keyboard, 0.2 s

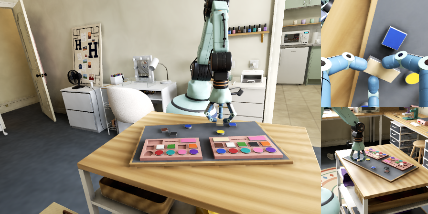R 227 354 777, 0 100 0, -33 0 -94, 28, tips 0 -21 131, 20 9 132, -21 9 133. Base. Camera 384, -3 33 94, 100 9 0

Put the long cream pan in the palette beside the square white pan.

> a26 r11 s12 e7 x15
